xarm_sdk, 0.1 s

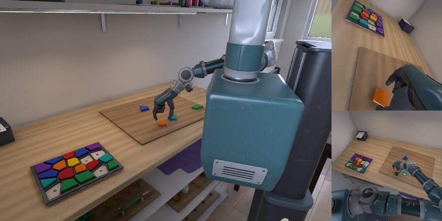R 328 -377 52, 1 0 -100, 88 47 1, 31, tips 15 15 125, 15 78 125, 6 43 74, -10 40 66, -21 39 60. Base. Camera 87 480 503, 23 -88 -42, -96 -27 2
arm.set_servo_cartesian([328.2, -376.7, 51.9, 179.6, 0.0, 118.2])
arm.set_gripper_position(275)
arm.move_thumb(15.1, 14.7, 124.6)
arm.move_index(14.8, 78.1, 125.1)
arm.move_middle(6.3, 43.3, 74.3)
arm.move_ring(-9.8, 40.0, 66.2)
arm.move_little(-21.1, 39.5, 59.5)
base.move(0.0, 0.0, 0.0)

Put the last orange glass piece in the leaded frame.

arm.set_servo_cartesian([334.3, -382.1, 35.8, 179.1, -0.3, 117.8])
arm.set_gripper_position(236)
arm.move_thumb(15.0, 18.7, 124.6)
arm.move_index(14.8, 74.1, 126.1)
arm.move_middle(6.3, 43.2, 73.7)
arm.move_ring(-9.9, 40.1, 65.7)
arm.move_little(-20.8, 39.5, 59.6)
